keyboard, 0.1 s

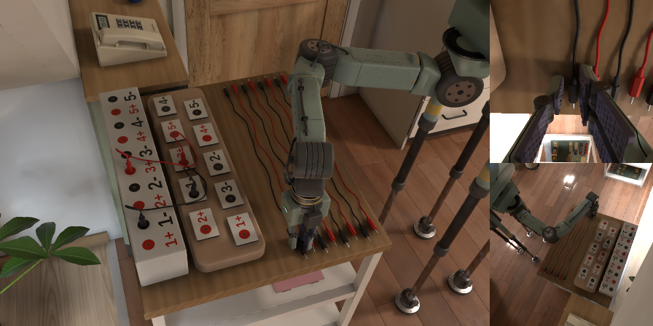R 153 897 575, 2 100 -5, 94 0 34, 18. Base. Camera 920, 3 75 66, 100 -4 0

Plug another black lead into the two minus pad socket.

> f2
